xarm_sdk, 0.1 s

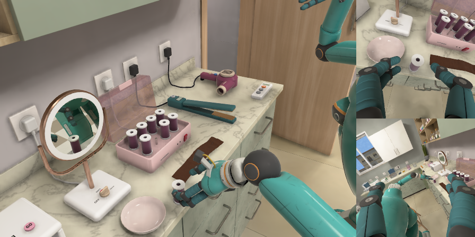R 295 -110 449, 6 99 -9, 93 -9 -36, 126, tips 0 -75 146, 12 74 147, -12 74 147. L 412 470 87, 79 0 -61, 13 -98 18, 63, tips 0 40 145, 12 -39 146, -12 -39 146. Camera 75 906 623, 54 -66 -52, -80 -60 -5
right.set_servo_cartesian([295.2, -110.1, 449.4, -103.6, -68.3, 9.0])
right.set_gripper_position(850)
right.move_thumb(0.0, -74.9, 145.6)
right.move_index(11.5, 73.6, 146.7)
right.move_middle(-11.5, 73.6, 146.7)
left.set_servo_cartesian([412.0, 469.8, 86.8, 164.0, -50.5, 20.3])
left.set_gripper_position(421)
left.move_thumb(0.0, 40.5, 145.3)
left.move_index(11.5, -39.2, 146.5)
left.move_middle(-11.5, -39.2, 146.5)

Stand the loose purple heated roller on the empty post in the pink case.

left.set_servo_cartesian([424.1, 462.8, 67.5, 163.9, -50.5, 20.5])
left.set_gripper_position(423)
left.move_thumb(0.0, 41.0, 145.5)
left.move_index(11.5, -39.1, 146.5)
left.move_middle(-11.5, -39.1, 146.5)
